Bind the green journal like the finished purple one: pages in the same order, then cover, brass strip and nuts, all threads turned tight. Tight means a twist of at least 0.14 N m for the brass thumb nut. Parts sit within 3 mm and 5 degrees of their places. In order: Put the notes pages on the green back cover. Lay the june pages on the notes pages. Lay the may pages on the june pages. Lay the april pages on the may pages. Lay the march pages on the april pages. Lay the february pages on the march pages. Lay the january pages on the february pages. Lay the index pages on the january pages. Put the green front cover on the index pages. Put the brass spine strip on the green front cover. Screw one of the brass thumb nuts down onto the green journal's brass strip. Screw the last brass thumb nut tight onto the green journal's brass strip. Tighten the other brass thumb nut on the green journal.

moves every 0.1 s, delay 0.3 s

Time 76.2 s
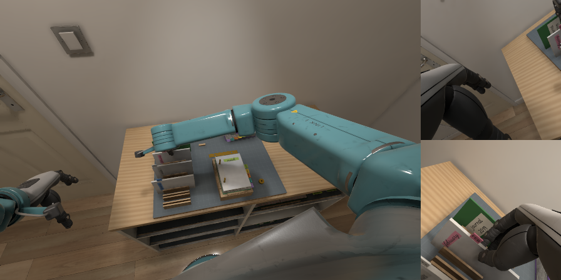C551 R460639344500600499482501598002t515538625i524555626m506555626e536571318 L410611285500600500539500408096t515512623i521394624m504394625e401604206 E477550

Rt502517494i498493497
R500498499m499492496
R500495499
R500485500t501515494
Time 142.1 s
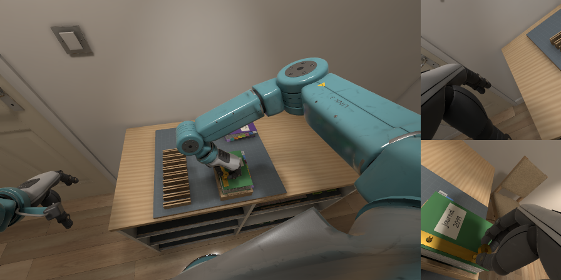C551 R512633315500600500600500491013t516532624i524561625m506560625e549556325 L410611285500600500539500408096t515512623i521394624m504394625e401604206 E477550

hold
hold
hold
R502504500
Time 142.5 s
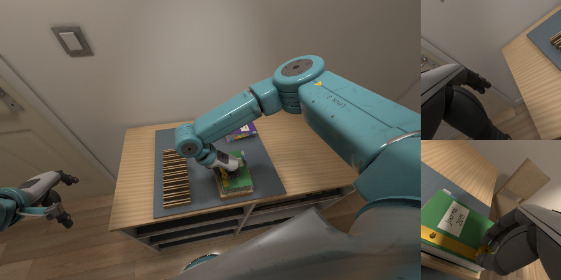C551 R511635315500600500600500492013t516532624i523561625m506560625e546554325 L410611285500600500539500408096t515512623i521394624m504394625e401604206 E477550

R502508500
R502509500
R501507499
R500506500
R500505500500504500500
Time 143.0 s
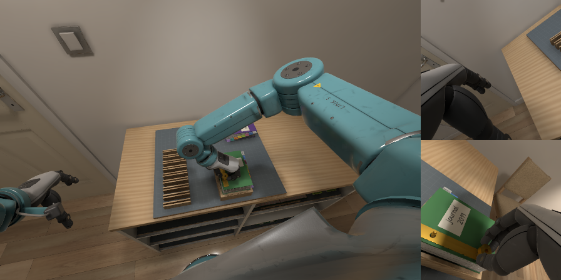C551 R512637315500600500600500492013t516532624i523561625m506560625e547556325 L410611285500600500539500408096t515512623i521394624m504394625e401604206 E477550

R500503500500524501500
R500501500500546501500e515508500
R500501500499557500500
R500501500499559500500e528507499
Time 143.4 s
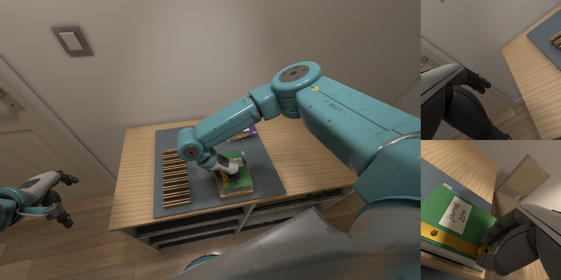C551 R512639315500600500597500478013t515532624i524561625m506560625e548558324 L410611285500600500539500408096t515512623i521394624m504394625e401604206 E477550

R501501500500559501500
R501501500500559501500
R501501500500559500500e544502493
R501501500500558500500i500496499m500492497
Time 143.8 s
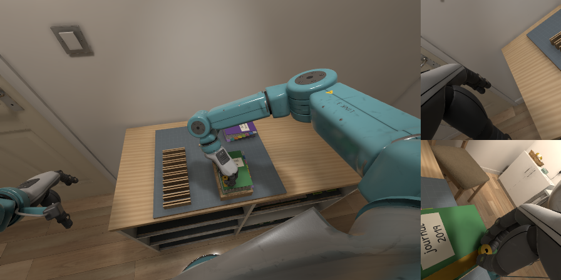C551 R512639315500600500556500417013t515532624i524561625m506560625e555560324 L410611285500600500539500408096t515512623i521394624m504394625e401604206 E477550

R501501500500557501500e549498486
R501501500500555501500
R501501500500550501500
R501501500500545501500e533492485
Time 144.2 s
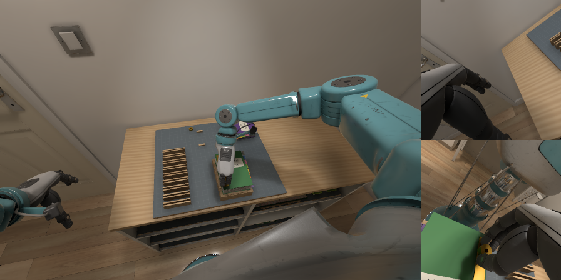C551 R512639315500600500462500407013t515532624i524561625m507560625e579561319 L410611285500600500539500408096t515512623i521394624m504394625e401604206 E477550

R501501499500538501500
R501501499500531500500
R500501499500526500500
R500501499500522500500t501512497m499491496
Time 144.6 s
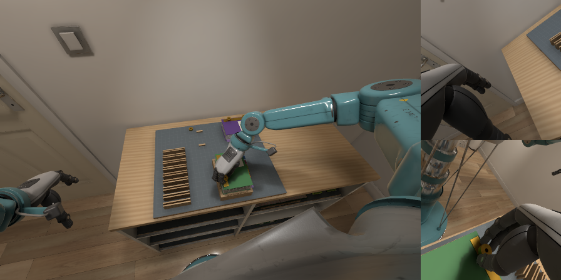C551 R512639315500600500416500446013t515532624i524561625m507560625e591560314 L410611285500600500539500408096t515512623i521394624m504394625e401604206 E477550

R501501499501519500500
R501501499500518500500
R500501499500518500500
R500501499500518500500
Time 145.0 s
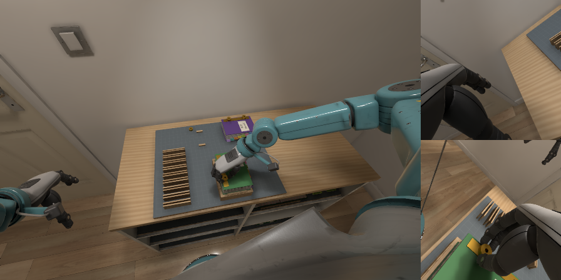C551 R512639315500600500402500481013t515532624i524561625m506560625e597558311 L410611285500600500539500408096t515512623i521394624m504394625e401604206 E477550

R500501499500519500500
R500501499500520500500
R501501499500522500500
R501501499500525500500
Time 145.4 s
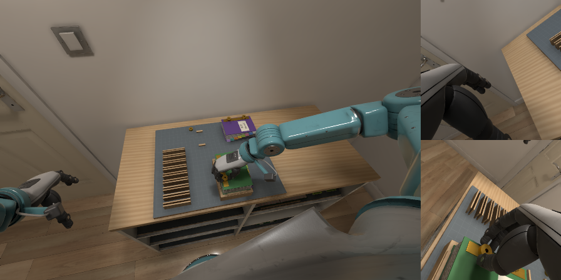C551 R512640315500600500400500508013t515532624i524560625m506560625e600559308 L410611285500600500539500408096t515512623i521394624m504394625e401604206 E477550

R500501499499529500500t502512497
R500501499500532500500e496517496
R500501499500536500500
R500501499500540500500
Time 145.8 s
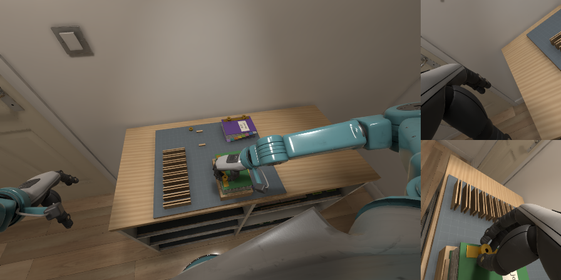C551 R512639315500600500411500546013t515532624i524560625m506560625e603566303 L410611285500600500539500408096t515512623i521394624m504394625e401604206 E477550

R500501499500543500500
R499501499500544500500
R499501500500546500500e463535501
R499501500500545500500
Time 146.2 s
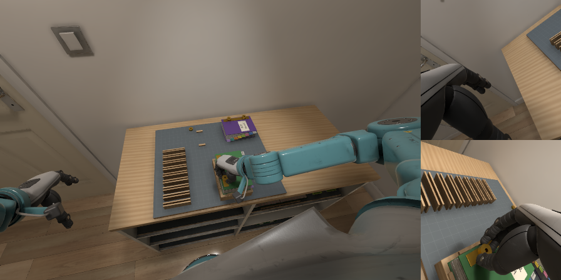C551 R512639315500600500444499583013t516532625i524561625m506560625e599574302 L410611285500600500539500408096t515512623i521394624m504394625e401604206 E477550

R500501499500529499500
hold
hold
hold
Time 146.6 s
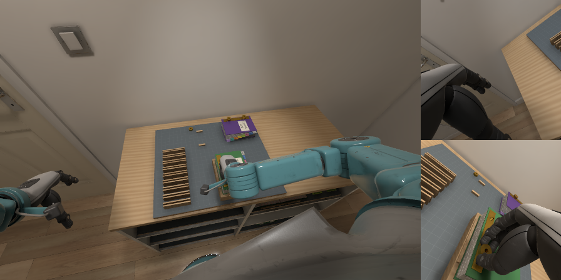C551 R512639315499600501504499600013t516532625i524560625m506560625e585588302 L410611285500600500539500408096t515512623i521394624m504394625e401604206 E477550

R500500500499499500500t500506498i499498499m500496498
R500499500499497500500t499500500i500499500m500499500
R500498500500494500500t500499500i500501500m500501500
R500497500500488500500t500498500i500502500m500502500
